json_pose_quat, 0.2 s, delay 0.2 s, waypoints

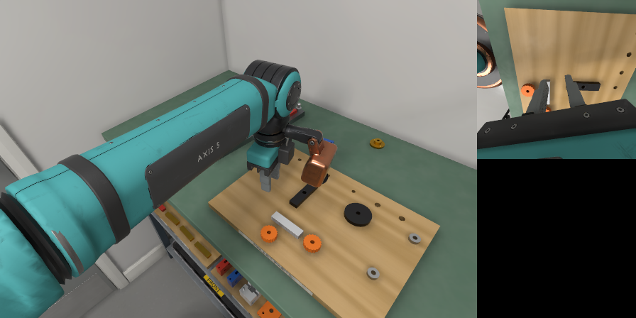R 630 197 101, 0 1 -100, 91 41 0, 31. Camera 359 -126 560, 38 63 -68, 81 -58 -8
{"arm": {"position": [0.630, 0.197, 0.101], "rotation": [0.001, -0.545, -0.839, -0.003], "gripper": 0.031}}

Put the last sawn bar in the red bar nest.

{"arm": {"position": [0.618, 0.139, 0.082], "rotation": [0.001, -0.619, -0.785, -0.003]}}
